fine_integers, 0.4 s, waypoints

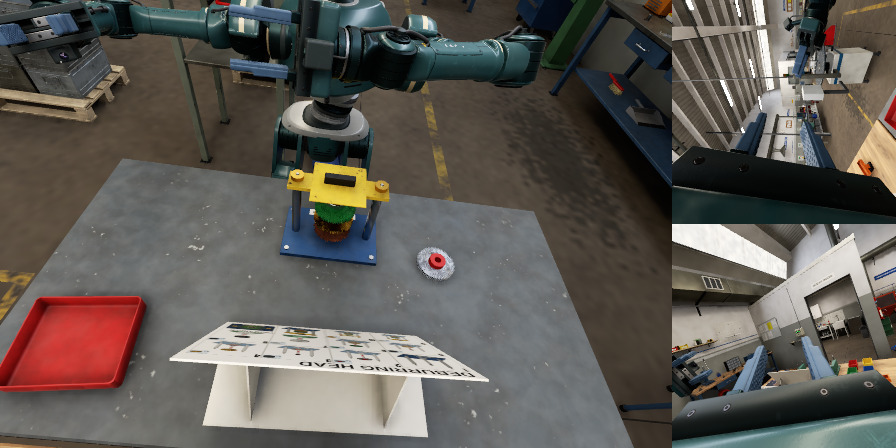R 537 -361 505, 84 44 33, 50 -85 -14, 49. L 521 -105 525, 25 -96 10, 29 -3 -96, 48. Base. Camera 949 25 713, -63 5 -78, -7 99 12
53674,-36115,50518,-15510,-2576,-21093,4877,52070,-10502,52499,181,18811,-20100,4817,0,0,0

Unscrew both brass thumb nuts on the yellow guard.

51861,-24210,51518,-13652,-5970,-18386,4877,43884,-8052,47499,10654,16510,-16941,4817,34,-4,-5
